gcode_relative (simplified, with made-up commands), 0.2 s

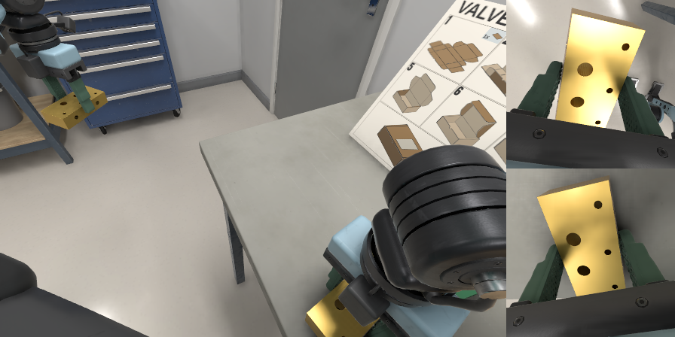R 337 -69 27, 1 0 -100, -59 -81 0, 57. L 534 548 75, -1 0 -100, 0 -100 0, 57. Base. Head 19 47. Camera 214 26 370, 64 22 -73, 32 -95 0

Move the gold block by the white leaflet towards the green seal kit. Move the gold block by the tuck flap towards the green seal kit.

T1 G91 G1 X-0.2 Y0.0 Z-1.1 A-0.2 B-0.4 C-0.1 S71.7
T2 G91 G1 X0.0 Y0.0 Z0.0 A0.0 B0.0 C0.0 S47.0
